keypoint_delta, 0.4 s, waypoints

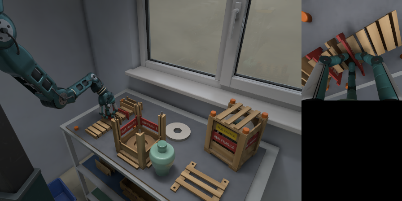R -275 703 968, 0 100 0, -99 0 16, 20, tips 0 -19 152, 16 9 152, -16 9 152. Base. Camera 775, -2 53 85, 100 4 0

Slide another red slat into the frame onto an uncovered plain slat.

R500513499485500504515500500t500509500i493496500m507496500 B501500500
